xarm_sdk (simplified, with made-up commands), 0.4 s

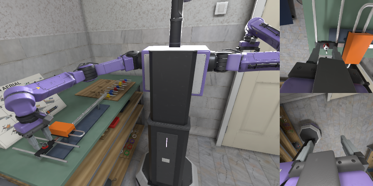R 322 -442 1066, 0 0 -100, 0 -100 0, 94. L -464 489 899, 0 0 -100, 99 -13 0, 43. Base. Camera -732 -41 1315, 85 28 -45, 28 -96 -5
right.set_servo_cartesian([321.8, -442.0, 1066.5, 180.0, -0.1, 0.1])
right.set_gripper_position(850)
left.set_servo_cartesian([-464.5, 489.4, 898.7, 179.9, -0.3, 82.7])
left.set_gripper_position(389)
base.move(0.0, 0.0, 0.0)

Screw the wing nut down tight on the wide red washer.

right.set_servo_cartesian([321.9, -442.0, 1066.5, 180.0, -0.1, 0.1])
left.set_servo_cartesian([-464.6, 489.1, 898.7, 179.9, -0.2, 127.0])
base.move(0.1, 0.0, 0.0)
